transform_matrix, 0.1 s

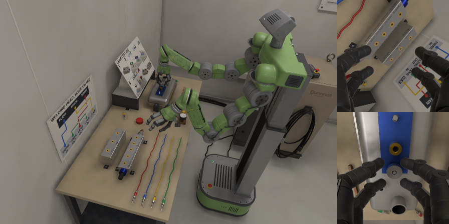R 655 -160 152, 0 1 -100, 100 2 0, 23, tips 19 -20 147, 18 19 146, -18 19 147, -18 -19 147. L 561 394 251, 60 24 -76, 51 62 60, 64, tips 18 40 147, 18 -40 147, -18 -39 146, -18 39 146. Base. Camera 345 1250 1136, 13 -74 -66, -97 -23 7
right matrix: -0.023 1.000 0.001 0.655 1.000 0.023 0.005 -0.160 0.005 0.001 -1.000 0.152; gripper: 0.023; thumb: 0.019 -0.020 0.147; index: 0.018 0.019 0.146; middle: -0.018 0.019 0.147; ring: -0.018 -0.019 0.147
left matrix: -0.622 0.507 0.597 0.561 0.743 0.623 0.245 0.394 -0.248 0.596 -0.764 0.251; gripper: 0.064; thumb: 0.018 0.040 0.147; index: 0.018 -0.040 0.147; middle: -0.018 -0.039 0.146; ring: -0.018 0.039 0.146
base: 0.000 0.000 0.000

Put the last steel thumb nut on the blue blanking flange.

right matrix: -0.333 0.943 -0.003 0.645 0.943 0.333 0.004 -0.123 0.004 -0.001 -1.000 0.164; index: 0.018 0.020 0.147
left matrix: -0.621 0.507 0.597 0.561 0.743 0.623 0.244 0.395 -0.248 0.596 -0.764 0.251; ring: -0.018 0.040 0.146
